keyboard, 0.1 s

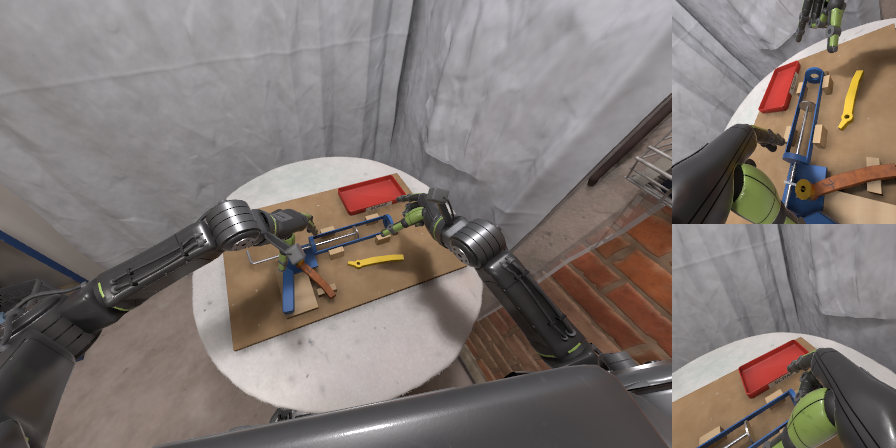R 139 475 398, -68 67 32, 43 1 90, 72, tips 15 -12 123, 15 105 124, 6 44 74, -10 40 67, -21 39 60. L -90 508 326, 1 100 1, -52 1 -86, 96, tips 15 12 123, 24 -105 124, 6 -106 125, -10 -40 66, -21 -39 60. Base. Head -9 52. Camera 625, 0 79 61, 100 0 0

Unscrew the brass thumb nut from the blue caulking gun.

R> x1 thumb 0 1 0 index 0 -3 0 L> e3 thumb 0 -1 0 index 0 2 1 middle 0 2 0
